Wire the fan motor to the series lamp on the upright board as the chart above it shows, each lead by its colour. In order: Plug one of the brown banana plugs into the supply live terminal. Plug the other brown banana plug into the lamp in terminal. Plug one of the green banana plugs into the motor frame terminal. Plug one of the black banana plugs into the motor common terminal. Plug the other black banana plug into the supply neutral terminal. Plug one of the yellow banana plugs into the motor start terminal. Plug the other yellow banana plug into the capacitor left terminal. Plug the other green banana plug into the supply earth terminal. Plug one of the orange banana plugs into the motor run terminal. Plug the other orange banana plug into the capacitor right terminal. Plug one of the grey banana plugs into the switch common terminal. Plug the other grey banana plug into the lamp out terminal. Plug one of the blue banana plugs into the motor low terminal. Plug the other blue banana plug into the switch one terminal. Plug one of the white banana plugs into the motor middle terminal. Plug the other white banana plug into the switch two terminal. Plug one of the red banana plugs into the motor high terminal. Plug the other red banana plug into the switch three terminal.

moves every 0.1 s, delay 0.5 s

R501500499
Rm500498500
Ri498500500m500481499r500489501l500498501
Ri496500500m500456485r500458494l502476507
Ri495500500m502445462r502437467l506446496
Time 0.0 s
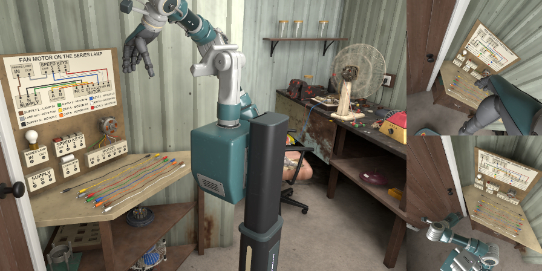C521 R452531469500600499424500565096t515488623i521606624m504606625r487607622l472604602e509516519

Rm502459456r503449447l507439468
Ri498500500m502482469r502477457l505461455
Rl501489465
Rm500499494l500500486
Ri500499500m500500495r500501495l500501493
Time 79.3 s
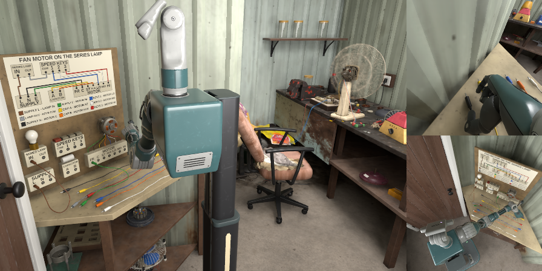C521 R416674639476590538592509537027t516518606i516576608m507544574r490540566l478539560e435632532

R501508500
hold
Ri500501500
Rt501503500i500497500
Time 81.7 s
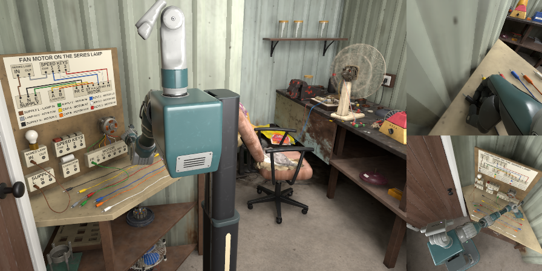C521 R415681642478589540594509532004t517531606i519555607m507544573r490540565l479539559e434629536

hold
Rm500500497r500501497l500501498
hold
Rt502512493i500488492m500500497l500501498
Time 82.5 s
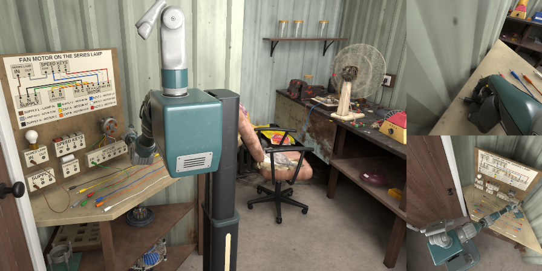C521 R415681642478589540594509532001t517534607i521555609m507544566r490540559l479540553e434629536

R505461471501487512500r499501499e511520470
R498469461501485513500t501506497i498495498e512519466
R489480453500483512500t501506498r500501499
R487490461500487508500i498496499
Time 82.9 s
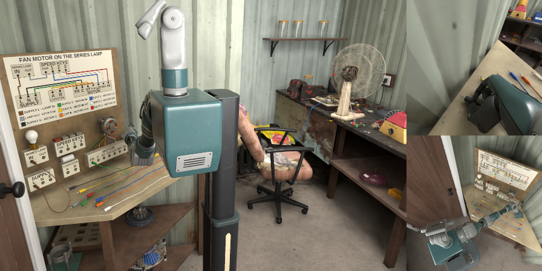C521 R415678641477589540594509533001t518534607i520555609m507544563r490541557l478541551e434631534

R492496482500494504500t502508497i498495498r500501500
hold
R501500501t502509496i500494496
Rt502506498i501496498m500501499r500501498l500501499
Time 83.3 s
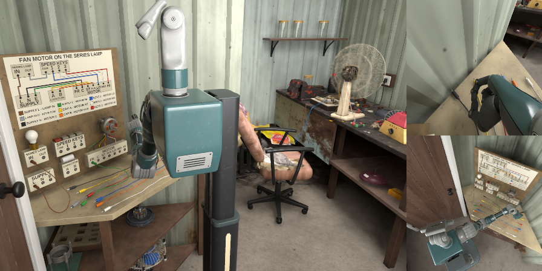C521 R416663628457583536584523548000t517539604i523548605m507545562r490542556l478542551e438639520

R501499498t501501500i500501500r500501499
R501499499m500500501r500500501l500500501
R503501504500502498500t501498500i499503500m500499504r500498502
R505503511501505496500t500492501i499510501m500498507r500499503l501498505
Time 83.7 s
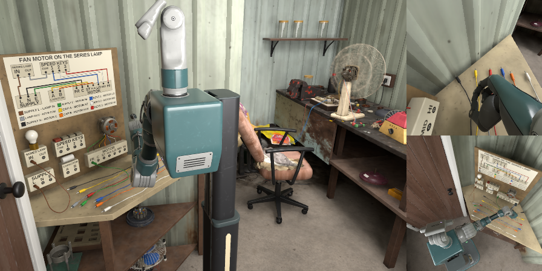C521 R411660618447579529576529558000t516539605i520549607m507545562r490543556l478542551e439642512

R507505518501508494500t500488502i498516501m499500508r500498508l501498505
R509507523501510492500t500489500i498515500m499499508r500499505l501498506
R511508525502511491500t500493500i498508500
R511508525502511491500t500497499m500499503r500500502l500499503
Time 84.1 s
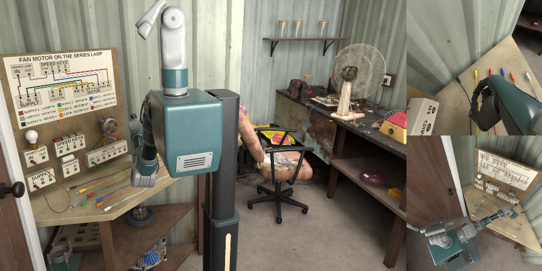C521 R412660618447579530576529558000t517539606i520551607m507546562r490544555l478542550e439642512

R510507524501511492500t500499500l500500502
R509506522501510493500m500500501r500500502
R508505517501508494500r500500502
R506503511501506495500
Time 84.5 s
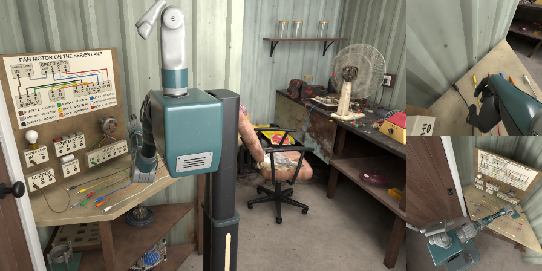C521 R415663626457583535584522550011t517529607i518565608m506544571r490541562l479540556e437640518

R504501505r500499501
R502500501
hold
hold
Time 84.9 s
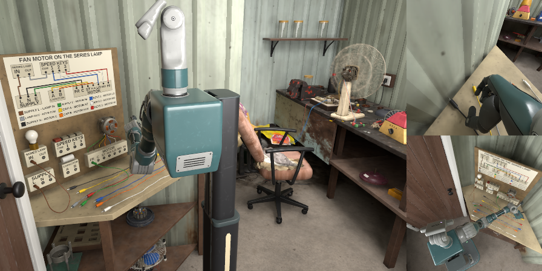C521 R419666637474587543593510536015t517526606i517568608m506543574r490541564l478539559e435635528

hold
hold
hold
R500499498
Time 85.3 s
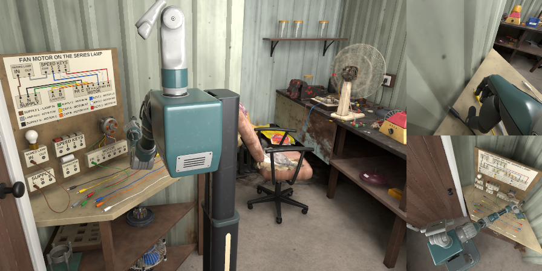C521 R421668641480587545595506531015t517526606i517568608m506543574r490540566l478539560e435632531

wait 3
R495502504500501500500
R487506510
R480511516
R478517518501501500500
R486521512
R494523504500500500500
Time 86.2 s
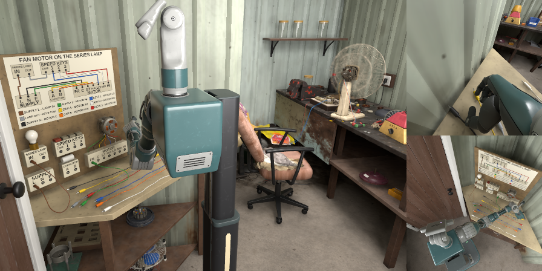C521 R421668640480587544595506531015t517526606i517568608m506543574r490540566l478539560e435633531

R499518500t500501500
R501511499
hold
hold
